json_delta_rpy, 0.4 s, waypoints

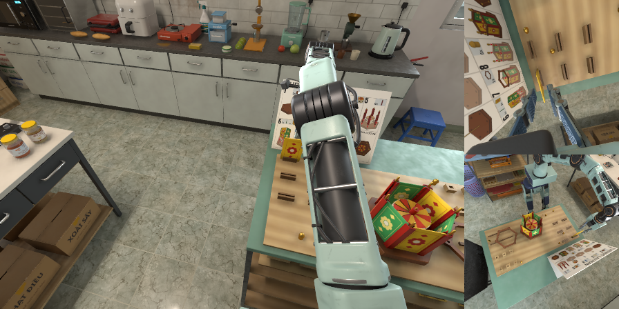R 704 75 180, -1 -1 -100, -100 -1 1, 28. Base. Camera 0 156 720, 68 17 -71, 25 -97 0

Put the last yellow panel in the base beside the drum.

{"arm": {"position": {"x": 4.0, "y": 3.2, "z": -62.9}, "rotation": {"roll": 0.0, "pitch": -0.5, "yaw": 0.1}}}
